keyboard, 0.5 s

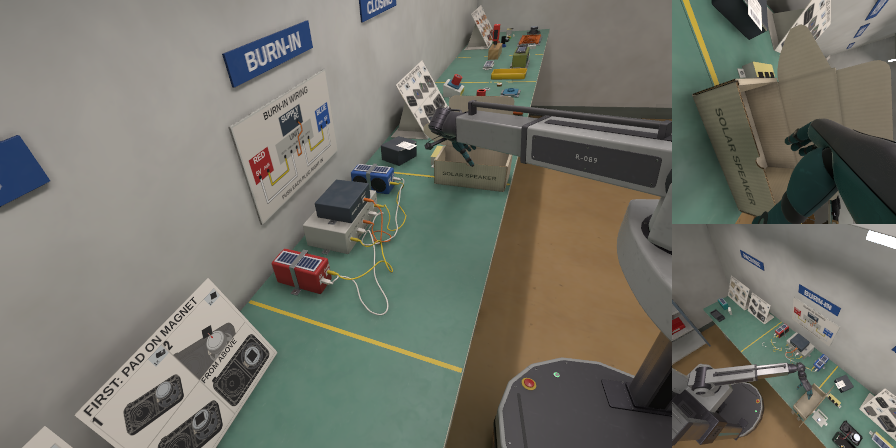R 395 643 1223, 54 83 -15, 26 0 96, 93, tips 16 -10 122, 21 103 119, 4 104 123, -13 104 120, -28 99 100. Base. Camera 785, -9 58 81, 99 15 0

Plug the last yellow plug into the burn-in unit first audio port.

> f46 w9 q1 x28 thumb -1 19 0 index 0 -14 4 middle 0 -23 0 ring 0 -16 -1 little 1 -17 7
